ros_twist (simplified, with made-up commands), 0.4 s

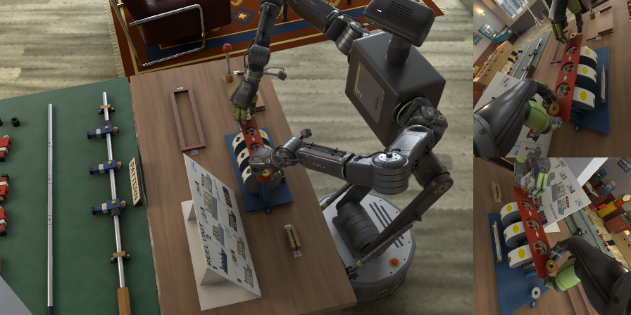R 446 -189 1026, -1 -1 -100, 81 59 -1, 36, tips 15 21 124, 23 72 125, 6 72 125, -10 40 66, -21 39 59. L 483 64 1028, 1 -1 -100, -53 85 -1, 36, tips 15 -21 125, 24 -72 126, 6 -72 125, -10 -40 66, -21 -39 59. Base. Camera 884 1036 2392, -19 -60 -77, -94 35 -4

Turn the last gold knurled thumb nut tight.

right_twist: {linear: {x: 0.000, y: 0.000, z: 0.001}, angular: {x: 0.03, y: 0.00, z: 1.08}}
right_gripper: {position: 0.036}
right_thumb: {thumb_x: 0.000, thumb_y: 0.000, thumb_z: 0.000}
right_index: {index_x: 0.000, index_y: 0.000, index_z: 0.000}
right_middle: {middle_x: 0.000, middle_y: 0.000, middle_z: 0.000}
right_ring: {ring_x: 0.000, ring_y: 0.000, ring_z: 0.000}
right_little: {little_x: 0.000, little_y: 0.000, little_z: 0.000}
left_twist: {linear: {x: -0.001, y: -0.003, z: -0.001}, angular: {x: 0.00, y: 0.01, z: 1.04}}
left_gripper: {position: 0.036}
left_thumb: {thumb_x: 0.000, thumb_y: 0.000, thumb_z: 0.000}
left_index: {index_x: 0.000, index_y: 0.000, index_z: 0.000}
left_middle: {middle_x: 0.000, middle_y: 0.000, middle_z: 0.000}
left_ring: {ring_x: 0.000, ring_y: 0.000, ring_z: 0.000}
left_little: {little_x: 0.000, little_y: 0.000, little_z: 0.000}
cmd_vel: {linear: {x: 0.000, y: 0.000}, angular: {z: 0.000}}
